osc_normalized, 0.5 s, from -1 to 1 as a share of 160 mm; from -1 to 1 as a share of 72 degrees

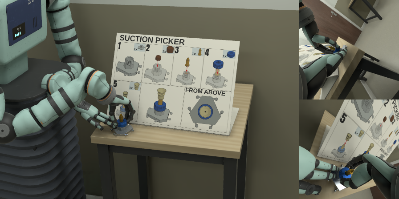R 408 -5 38, 0 0 -100, 56 83 0, 27, tips 13 20 104, 20 59 105, 5 58 105. L 304 6 -15, 10 24 -97, -99 -2 -11, 25, tips 47 -87 63, 23 -121 81, 4 -129 86. Base. Camera 1040 -1273 827, -34 82 -45, 93 36 -5

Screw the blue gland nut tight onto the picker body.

[-0.004, 0.001, 0.000, 0.000, 0.000, 0.000, 0.17, -0.012, -0.115, 0.028, 0.010, 0.078, 0.013, 0.000, 0.060, 0.015, 0.000, 0.000, 0.000, 0.000, 0.000, 0.000, 0.75, 0.000, 0.000, 0.000, 0.000, 0.000, 0.000, 0.000, -0.003, -0.011, 0.000, 0.000, 0.000]
